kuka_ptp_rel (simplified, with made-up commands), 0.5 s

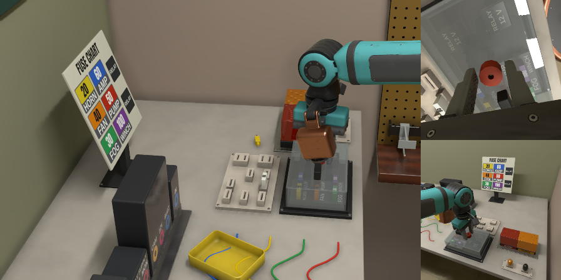R joints 14 -13 114 0 78 -99, 506 -108 80, 0 0 -100, -100 8 0, 35. Base. Camera 334 1137 864, 28 -81 -51, -95 -30 -4

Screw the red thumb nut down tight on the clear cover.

PTP_REL {A1 0.00, A2 0.04, A3 -0.02, A4 0.00, A5 0.06, A6 -0.12}
GRIP(27.8)
